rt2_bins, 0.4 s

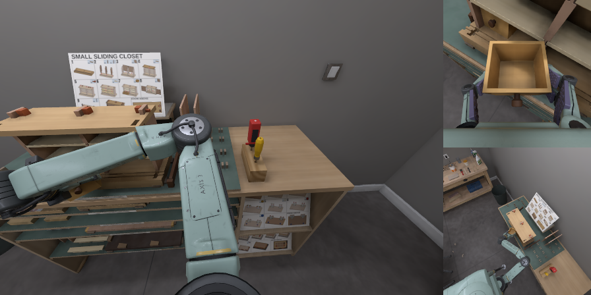R 593 456 118, 68 29 -67, 51 -85 15, 92. Base. Camera 243 -5 510, 80 -4 -60, -6 -100 0

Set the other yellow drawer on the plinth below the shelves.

0 137 147 119 140 139 72 79 128 128 128
